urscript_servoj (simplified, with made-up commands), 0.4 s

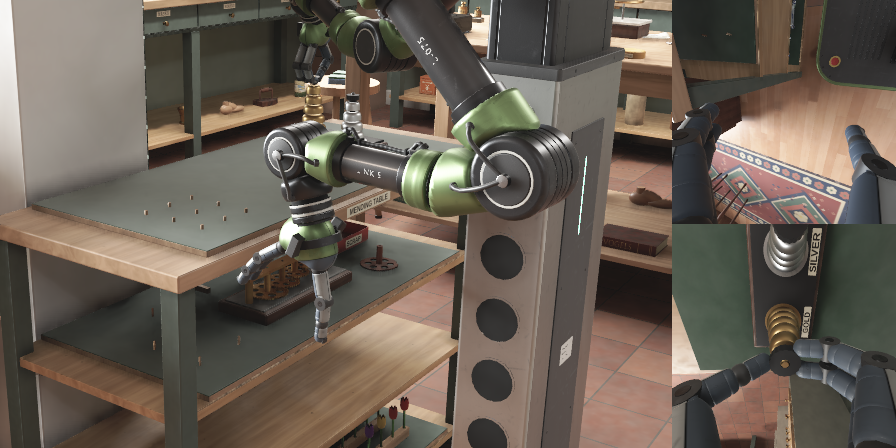R joints 25 47 64 -33 -90 -125, 660 -554 152, 0 2 -100, -7 100 2, 20, tips 0 -19 128, 12 17 130, -12 17 130. L joints -3 -51 143 0 -108 0, 176 216 -8, 39 -2 -92, -92 5 -39, 126, tips 0 75 145, 12 -74 147, -12 -74 147. Torso joints 578. Base. Camera -633 1328 565, 52 -80 -31, -83 -55 3
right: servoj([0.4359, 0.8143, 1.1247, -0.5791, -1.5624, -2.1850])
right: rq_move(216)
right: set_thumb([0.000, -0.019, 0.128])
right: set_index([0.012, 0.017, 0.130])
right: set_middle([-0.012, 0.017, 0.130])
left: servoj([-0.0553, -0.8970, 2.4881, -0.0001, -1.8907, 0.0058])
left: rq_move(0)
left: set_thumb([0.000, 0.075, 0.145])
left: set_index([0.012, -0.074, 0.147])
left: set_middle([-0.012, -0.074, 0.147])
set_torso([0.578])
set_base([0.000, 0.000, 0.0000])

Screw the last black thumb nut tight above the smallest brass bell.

right: servoj([0.4264, 1.0685, 0.6289, -0.6837, -1.9137, -1.3558])
right: rq_move(246)
right: set_thumb([0.000, -0.015, 0.127])
right: set_index([0.012, 0.014, 0.129])
right: set_middle([-0.012, 0.013, 0.128])
left: servoj([-0.0560, -0.8964, 2.4883, 0.0002, -1.8920, 0.0065])
set_base([0.000, 0.000, -0.0001])
